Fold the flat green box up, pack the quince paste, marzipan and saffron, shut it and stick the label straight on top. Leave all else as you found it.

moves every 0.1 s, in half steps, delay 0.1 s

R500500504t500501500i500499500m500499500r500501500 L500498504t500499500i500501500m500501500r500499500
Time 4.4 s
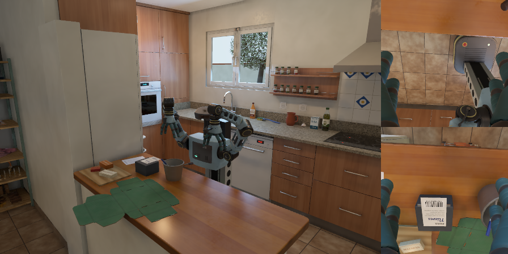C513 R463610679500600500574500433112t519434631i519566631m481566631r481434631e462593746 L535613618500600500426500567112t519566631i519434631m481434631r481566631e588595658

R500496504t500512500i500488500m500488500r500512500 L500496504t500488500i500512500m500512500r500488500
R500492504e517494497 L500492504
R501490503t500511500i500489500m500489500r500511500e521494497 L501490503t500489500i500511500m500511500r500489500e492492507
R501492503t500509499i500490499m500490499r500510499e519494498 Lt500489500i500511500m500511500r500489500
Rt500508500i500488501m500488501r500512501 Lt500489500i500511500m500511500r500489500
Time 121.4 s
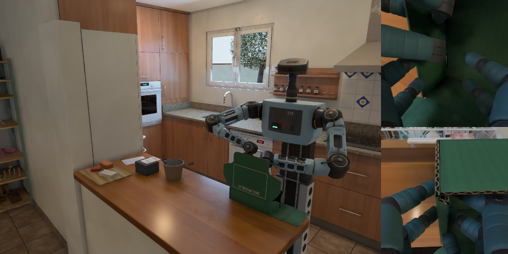C513 R568658577473591468572497430003t518488628i519507628m481507627r481488628e535586649 L568653563458583536557555439048t518531631i519467631m481468631r481531631e664607522

Rt500512495m500481490r500520490 Li500519498
Ri500482490 Li500520497m500502500
Rt500511495m500482490
Rr500519490
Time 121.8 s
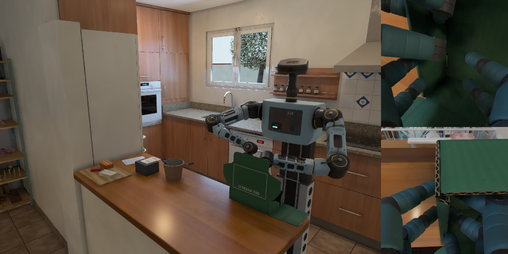C513 R568658577473591468572497430003t518488628i519507628m481507628r481488628e535586649 L568653563458583536557555439047t518531631i519467631m481469631r481531631e664607522

Rt501511496i500482491 L501518503i500520497m500499500
L499524502i500521497
hold
L499524502
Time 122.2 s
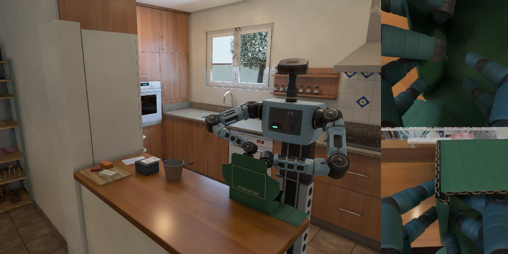C513 R568659577473591468572497430003t518488628i519507628m481507628r481488628e535586649 L568653563458583536557555439047t518531631i519467631m481470631r481531631e664607522

Li500522497
hold
Li500523496
hold
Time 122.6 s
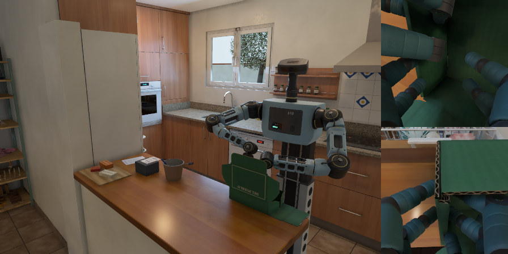C513 R568659577473591468572497430003t518488628i519508628m481508628r481488628e535586649 L568653563458583537556556439048t518531631i519467631m481469631r481531631e664607522

hold
R499512506t500509497i500485492m500484492r500516493 Li500524496
R499508506t500506498i500488494m500488494r500512495
R498502508t500505499i500491496m500490496r500510497 Li500525496
R500496509t500503499i500493497m500492497r500508497
R507486514t500502500i500494498m500494498r500506498
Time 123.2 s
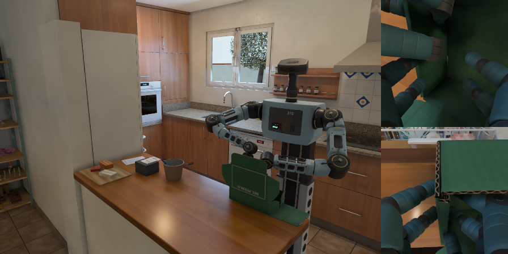C513 R568658577473591468571497430005t518487629i519509628m481508628r481487629e535586649 L568653563458582537556556440048t518531631i519466631m481469631r481531631e664607522

R513474519t500501500i500496498m500495498r500505499 Li500526495
R519456525i500496498m500496498r500503499 Li500527495
R521442525t501500500i500498499m500497499r500502499 Li500528494
R518438522t500498501i500501500m500501500r500499500
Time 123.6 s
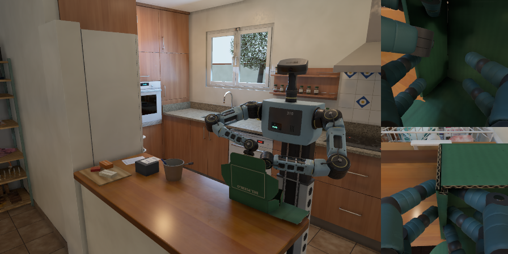C513 R570654579473591468571497430007t518487629i519510629m481509629r481487629e534585650 L568653563458583537556556439048t518531631i519466632m481469631r481531631e664607522

R514442518t500497501r500498500 L501522503i500529494
R507454512502500501500t500500501i500499500m500500501r500500501e495476497
R500468509504502502500t500499501i500505502m500507502r500497502
R489480508506504505500r500498502
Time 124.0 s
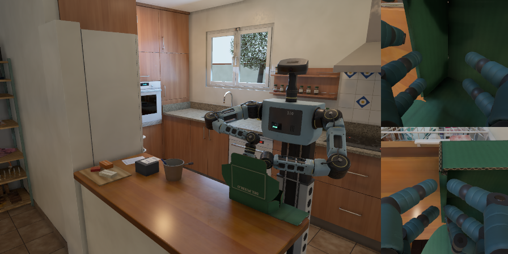C513 R573645582473591469571497430009t518485630i519511629m481510630r481486630e533580651 L568653564458583537556556440047t518531631i519467631m481469631r481531631e664607522

R483490508510506507500 Li500529493
R483494508
R489498506506504505500 Lm500499501
Li500529493
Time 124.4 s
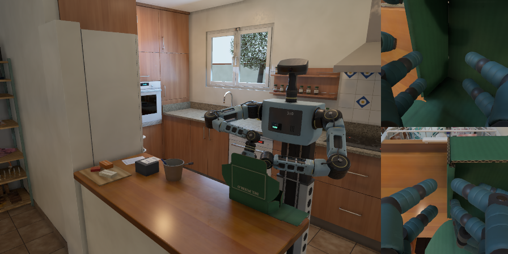C513 R571643583470591473570502428014t518484631i519515631m481515631r481484631e533579650 L568653564458582537556556440047t518531631i519468631m481470631r481531631e664608522

Lm500498501
Li500530493
Lm500497501
R500502500
R500512500 Lm500496500
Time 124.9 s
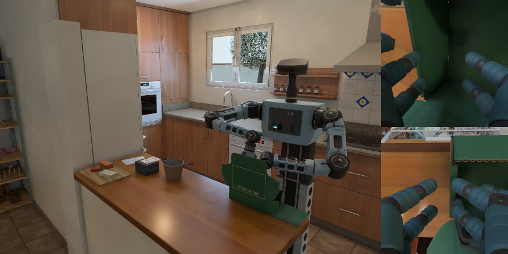C513 R570643583468591474569504428015t518484631i519515631m481516631r481484631e533579649 L568653564457582537556556440047t518531631i519468631m481471631r481531631e664608522

R500522500
R498532499 Li500531493
R498532499 Lm500495501
R498524499
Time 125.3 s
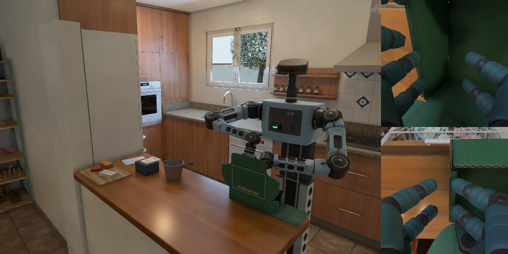C513 R570646583468591474569503428014t518484631i519515631m481516631r481484631e533580649 L568653564458582537557556440047t518531631i519468631m481470631r481531631e664608522

hold
Ri500502501
Ri500501501 Lm500501499
Li500532492
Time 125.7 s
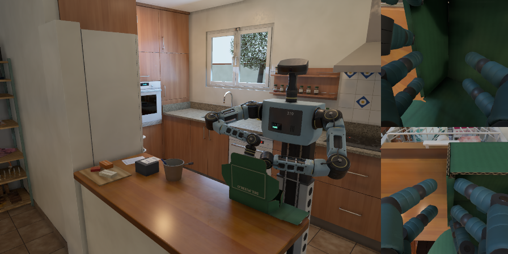C513 R570649583469591474569503428018t518484631i519519632m481516631r481484631e534582649 L568653564458583537557556440046t518531631i519468631m481466632r481531631e664608522

Ri500497500 Lm500503499
Ri500496499
Ri500495499 Lm500501500
Rt500496501i500499499m500504501r500496500 L502518501
R500502500t500496500i500499498 L504502500
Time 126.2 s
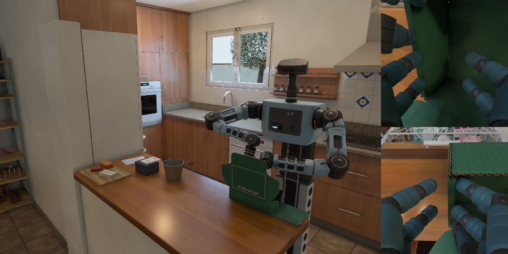C513 R570649583469591474569503428019t518484631i519520632m481516631r481484631e534582649 L568653564458583537556556440046t518531631i519469631m481469631r481531631e664608522

R504500497500498500500t500496500m500504500 L507482499
R506498496 L513466491
R508494493 L525454481493500497500i500517495
R510476493500498496500i500499500 L542446467492498494500i500484504
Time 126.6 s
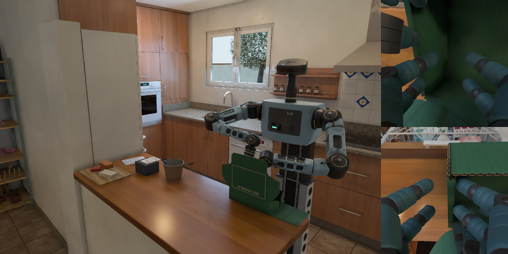C513 R570649582469591474570503428023t518480631i519520630m481520631r481480631e534582648 L568651563459584535558554438020t518531631i519495625m481469631r481531631e664606521

R508460493500498491500i500500501 L560450453490498489500i500475506
R503456488503498488500i500501501 L580454438485500480500i500476505e537454462
R501462478509498485500 L594458427482500472500e543446460
R500468462516498481500 L606464419478500466500
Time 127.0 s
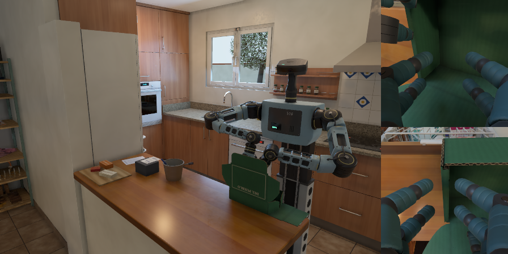C513 R571644581472592474570501429023t518480631i519520631m481520631r481480631e533580649 L576644557463587531560548437038t518531631i519476631m481469631r481531631e669602517

R504474449522498477500 L615472419477498465500
R512478437523500475500 L624484423476500467500
R521486432523500475500 L630494430476500471500
R534494428523500475500 L631504437476500471500
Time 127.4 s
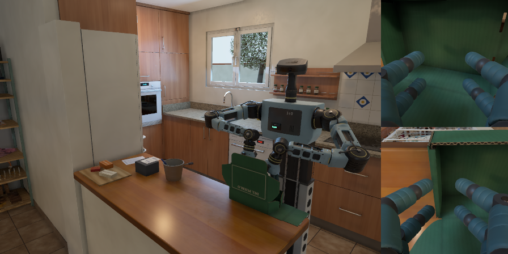C513 R572640575483597484571501429024t518480631i519520631m481520631r481480631e534577643 L593639544478595520567530432045t518531631i519470631m481469631r481531631e678594511

R541504426522500477500 L627510445477500474500
R539516435518500480500e535510421 L618522456478500476500
R532528446514500484500 L606534466481500480500
R521544464 L593548481489500490500
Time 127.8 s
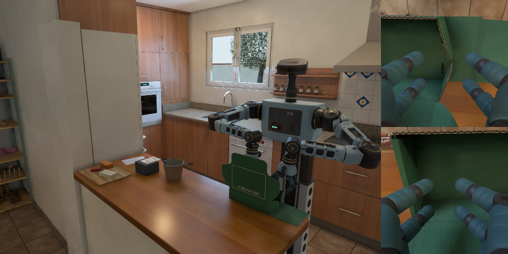C513 R578641562496600497571501429024t518480631i519520631m481520631r481480631e540579627 L615641534492599507570510430045t518531631i519469631m481469631r481531631e694588510

R512560479505500494500 L583560492496500503500
R506588492 L579576506507500519500
R503610499 L576584511513500528500
R501612503 L558566512512500526500
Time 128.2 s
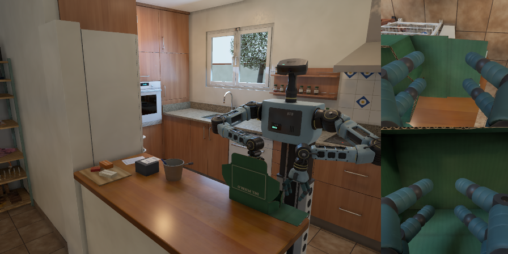C513 R580649558500600501571501429024t518480631i519520631m481520631r481480631e543582624 L626649532492600504571509430045t518531631i519469631m481469631r481531631e704586512

R500598504497500501500 L536538508
R498566504
L503504504501500503500
hold
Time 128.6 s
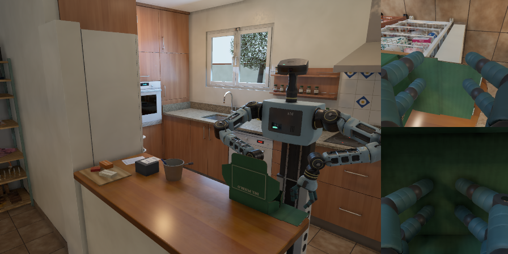C513 R580664558500600500571500429023t518480631i519519631m481520631r481479631e546589624 L633657534481598509569520430045t518531631i519469631m481469631r481531631e716581516

R498518504
hold
Rr500501500
Rt500503499i500495499m500495499r500506499
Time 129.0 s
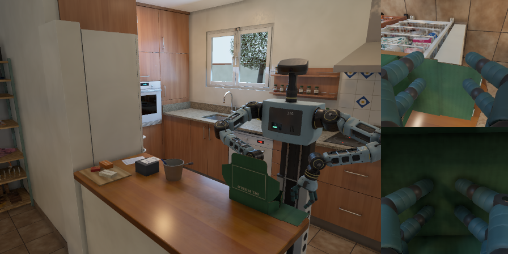C513 R580664558500600500571500429023t518480631i519520631m481520630r481479631e546590624 L634657534480598509569521430045t518531631i519469631m481469631r481531631e716581516

Rt500506498i500490497m500490497r500511497
Rt500507498 L497498501
Ri500490497m500492497r500511497
Rt500502500i500496500m500497500r500508499 L497498501
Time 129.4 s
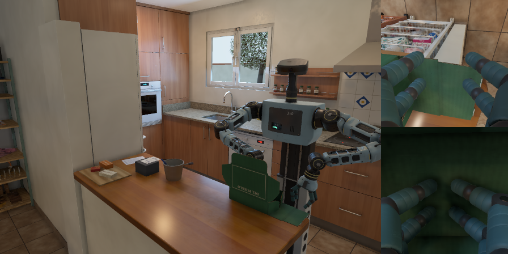C513 R580664559499600500570501429012t518485629i519513628m481512628r481482629e546590624 L633657534480598509569520430045t518531631i519469631m481469631r481531631e716581516

Rt500499501i500501501m500502501r500504500
Rt500497502i500504502m500505502r500501501
Rt500496502i500506502m500506502r500500501
Rm500506502r500499502
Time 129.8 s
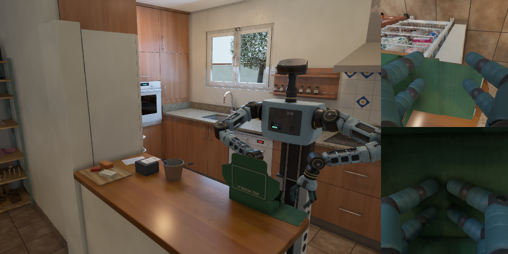C513 R580664559499600501571501429009t519486629i519511628m481512628r481484629e546590624 L633657534481598509569520430045t518531631i519469631m481469631r481531631e715581516

Rt500496502i500506502m500506502
Ri500506502m500506502r500499502 L511512510497498505500
R502516501t500496502r500499501 L530536525492496512500
R502518501i500505502r500499501 L544550538492494518500
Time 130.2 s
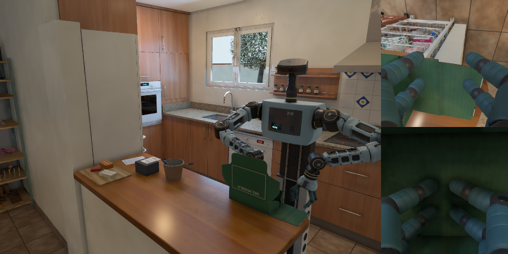C513 R580664559499600500571501429013t519485629i519513629m481514629r481483630e546590623 L634658534479597509569521431045t518531631i519469631m481469631r481531631e716581516

Ri500505502m500505502 L547554542497496521500
R502520501 L538546533500498524500
L527540523498498528500
L518536513488496530500
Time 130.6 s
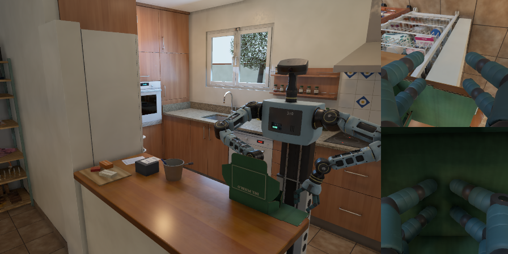C513 R580664558499600500571501429013t519484629i519514629m481514629r481482630e546590623 L640666540468595505568527432045t518531631i519469631m481469631r481531631e721578519

L511534510477490527500
L507536510466486526500
R501522503 L502538510462482529500
L497540505462482533500
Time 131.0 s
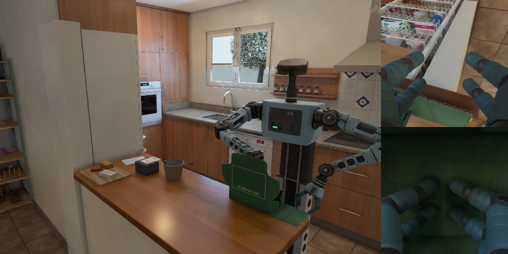C513 R580664558499600500571501429013t519484629i519514629m481514629r481482630e546590623 L642672541455589492567528432045t518531631i519469631m481469631r481531631e724578521

L496540503466484535500
L489534495471486535500
L480526486473488529500
L467518476474488528500e482552511
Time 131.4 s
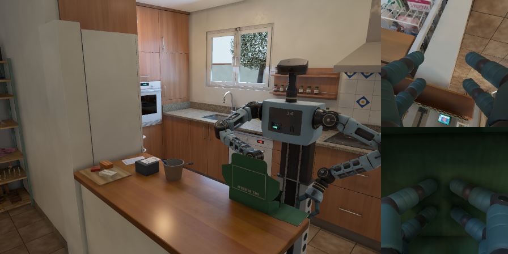C513 R580664558499600500571501429013t519484629i519514629m481514629r481482629e546590623 L641678541442577473568528433045t518531631i519469631m481469631r481531631e723587523

L455516464471488529500
L450516457471488529500
L451514457474490528500
L463498465480492524500
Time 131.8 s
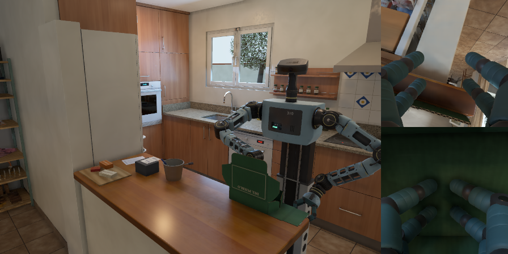C513 R580664558499600500571501429013t519484629i519514629m481514629r481482629e546590623 L635680535434562458569528433045t518531631i519469631m481469631r481531631e720596525

L477470478492494518500
L489442490504498511500
L492422498514502502500
L490418502520508494500
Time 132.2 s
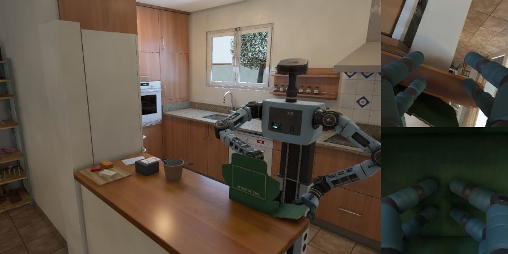C513 R580664558499600500571501429013t519484629i519514629m481514629r481482630e546590623 L631674532430555455568532433045t518531631i519469631m481470631r481531631e720596525

R501522503 L487422505524514487500
L482428509527522484500m500494501
L483440512530530483500m500493501
L483448508533536482500m500494501
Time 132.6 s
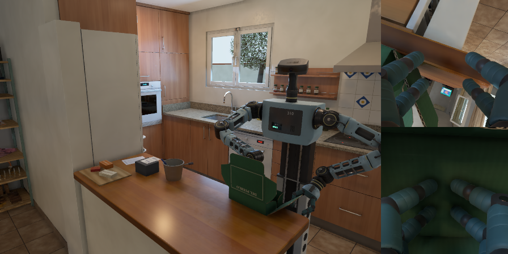C513 R580664558499600500571500429014t518485629i519515629m481515629r481482630e546590623 L630664533431565469564535432045t518531631i519469631m481472631r481531631e723584522

L486456502533538480500m500494501
L485458500532536475500
L481458498527532471500m500494500
L477456498526530468500m500495500
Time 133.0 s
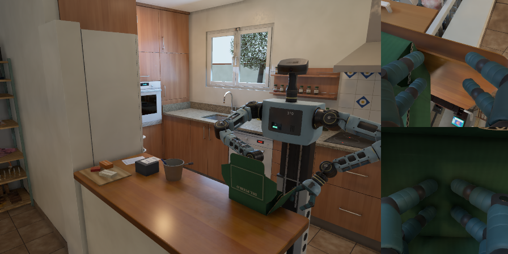C513 R580664558499600500571500429014t518485629i519515629m481515629r481482630e546590623 L629658533437577493556539427045t518531631i519469631m481469631r481531631e725574521

L474458494527528471500
L470460493532528473500
L468462487537526478500m500498500
L463460485542522482500m500499500
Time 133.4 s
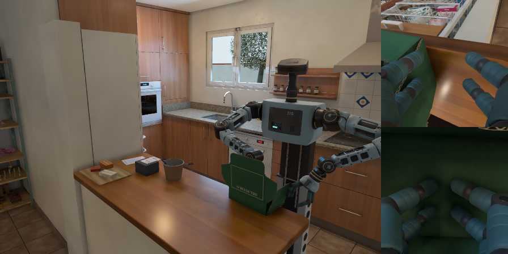C513 R580664558499600500571500429014t518485629i519515629m481515629r481482630e546590623 L626654532448585510552541425045t518531631i519469631m481466631r481531631e723574519

L463460485546518486500
L462462487550512492500m500501500
L466464493552506498500
L467468500548498507500
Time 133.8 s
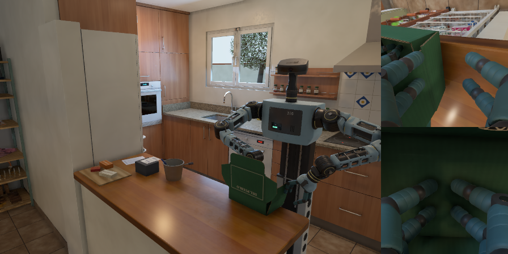C513 R580664558499600500571500429014t518485629i519515629m481515629r481482630e546590623 L620647530457582538549557434045t518531631i519469631m481468631r481531631e716579516

L468472507540490514500m500499500
L468480516525486523500m500499500
L468490522511488529500
L466498530496492533500
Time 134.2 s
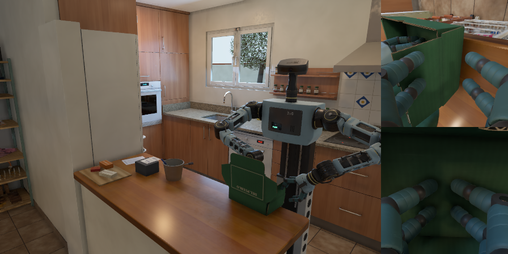C513 R580664558499600500571500429014t518485629i519515629m481515629r481482630e546590624 L616644531449571549547571447045t518531631i519470631m481468631r481531631e715580515

L462504540486496535500m500501500
L463510542475498530500i500498500m500501500
L469514543467498524500
L477518540460494515500
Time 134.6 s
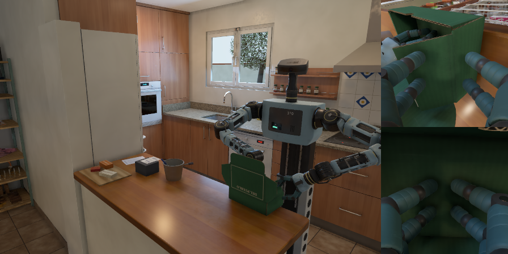C513 R580664558499600500571500429014t518485629i519515629m481515629r481482630e546590624 L610645537435565541535572440044t518531631i519471631m481469631r481531631e716581516

L485520537456492504500i500497501
L491514529462490500500i500497501
L494508517474492499500
hold
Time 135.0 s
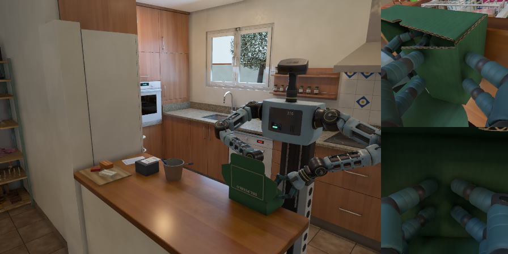C513 R580664558499600500571500429014t518485629i519515629m481515629r481482630e546590623 L608647541433570525536560428046t518531631i519469631m481469631r481531631e715583516

hold
hold
hold
hold
L495506497490500489500t500495500i500505500m500505500r500495500
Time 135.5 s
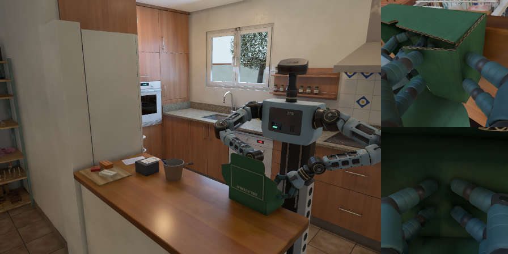C513 R580664558499600500571500429014t518485629i519515629m481515629r481482630e546590623 L608648541433570522537558427047t518531631i519468631m481469631r481531631e715583516

L491512496479498479500e467518489
L487518494470492470500m500505500
L486522491466486469500t500502500i500506500m500505500r500495500
L486524491464482468500m500504500r500496500
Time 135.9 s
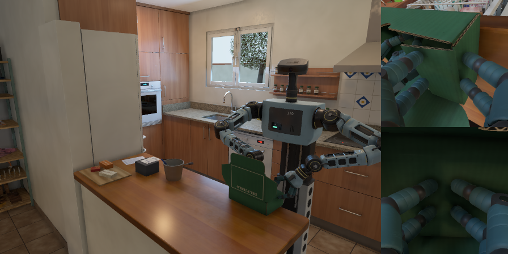C513 R580664558499600500571500429014t518485629i519515629m481515629r481482630e546590623 L607649540439577517541549424042t518527631i519469632m481473631r481527631e712585515

L486524491463478470500i500506499
L485524495462478469500t500493499i500509498m500508498r500492498
L486526498462478469500i500509498
L487526499463478470500
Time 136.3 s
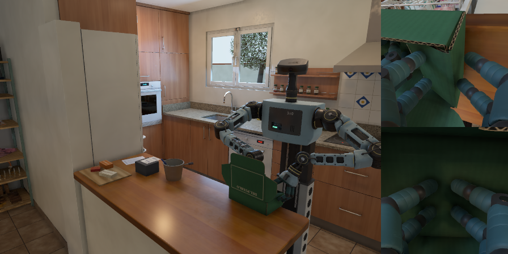C513 R580664558499600500571500429014t518485629i519515629m481515629r481482630e546590623 L606653539452588496556527421041t518529631i519472631m481477631r481523631e702593514

L487526499467480471500
L488522501472482476500
L492518503477486478500i500505499m500502499r500496499
L495512502484492486500t500501501i500500501m500494502r500504502
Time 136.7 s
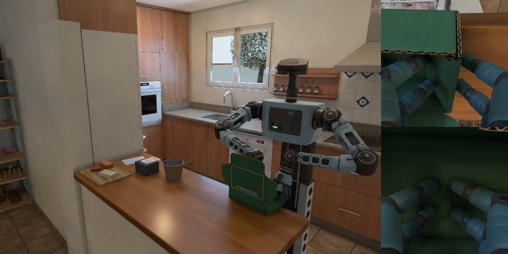C513 R580664558499600500571500429014t518485629i519515629m481515629r481482630e546590623 L604657538469591474567501426029t518522630i519477630m481483629r481520630e686603516

L496508503491496491500i500500502
Li500499502r500504502
hold
Li500501501r500501500
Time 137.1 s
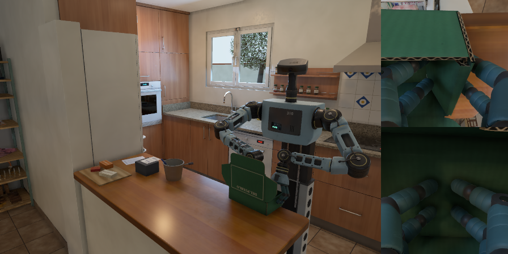C513 R580664558500600500571500429014t518485629i519515629m481515629r481482630e546590623 L604658538474591468569494428031t518523631i519476631m481478631r481523631e683604517

Lr500499499
L503502499t500495500i500501500m500505500r500493499
L504500497504502502500r500494500
L506500496505504504500t501500500m500505500r500495500
L507500494509506509500t500502500i500502499m500505500r500501500
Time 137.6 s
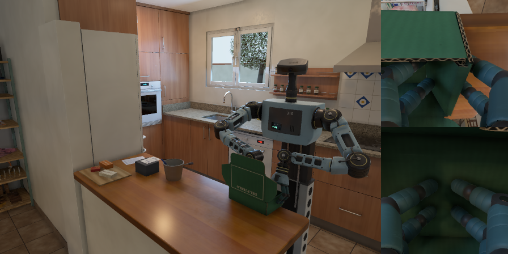C513 R580664558500600500571500429014t518485629i519515629m481515629r481482630e546590623 L604658538474591469569496428030t518520631i519474632m481481631r481520632e684603517

L507498494512508512500m500505500
L508498493516510514500t500499500i500504499m500502499r500497499
L509498491516508514500t500493498i500512497m500509496r500489497
L509498491513508510500m500509496
